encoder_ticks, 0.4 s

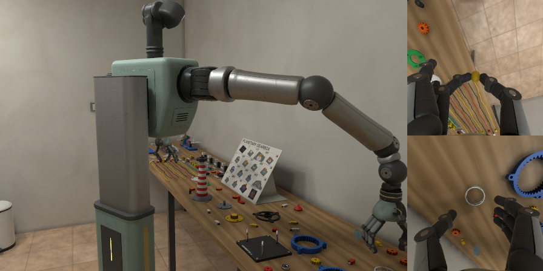R joints 84 85 -129 58 -49 21 -53, 285 -767 104, -1 0 -100, -57 82 1, 72, tips 0 -45 145, 23 44 147, 0 44 147, -23 44 147. L joints 93 58 -120 82 -62 6 60, 526 458 158, 0 0 -100, -59 81 0, 12, tips 0 16 144, 23 -77 145, 0 -13 146, -23 -78 145. Torso joints 843. Base. Camera -826 -952 602, 77 63 -15, 63 -77 -1
3001,3012,579,2711,1486,2289,1444,72,0,-45,145,23,44,147,0,44,147,-23,44,147,3106,2713,679,2977,1337,2111,2730,12,0,16,144,23,-77,145,0,-13,146,-23,-78,145,843,0,0,2048

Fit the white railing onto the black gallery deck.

2979,3001,573,2700,1512,2306,1456,72,0,-46,145,23,44,147,0,44,147,-23,44,147,3108,2713,680,2982,1334,2108,2735,0,0,4,139,23,-77,145,0,6,137,-23,-78,145,843,-1,-3,2051
